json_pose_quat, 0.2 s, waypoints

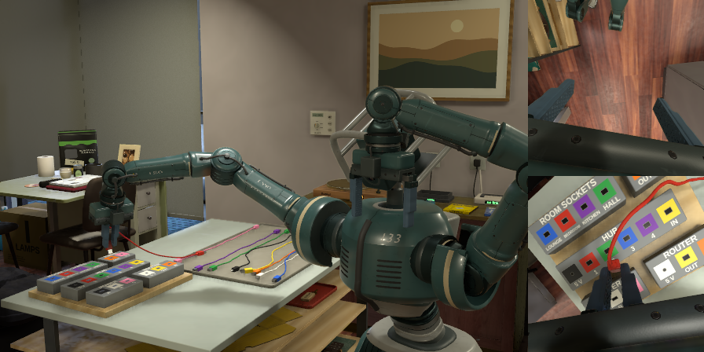R 423 -675 152, -3 -27 -96, -100 7 1, 14. L 305 178 353, 0 0 -100, 0 100 0, 110. Base. Camera 1238 909 633, -65 -74 -17, -75 66 -1
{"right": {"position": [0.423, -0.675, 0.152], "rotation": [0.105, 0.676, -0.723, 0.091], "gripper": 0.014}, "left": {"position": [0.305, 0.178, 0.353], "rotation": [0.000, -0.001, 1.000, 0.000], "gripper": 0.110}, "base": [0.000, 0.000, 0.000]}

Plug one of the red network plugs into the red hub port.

{"right": {"position": [0.472, -0.675, 0.130], "rotation": [0.163, 0.735, -0.631, 0.186], "gripper": 0.000}, "left": {"position": [0.305, 0.178, 0.354]}}
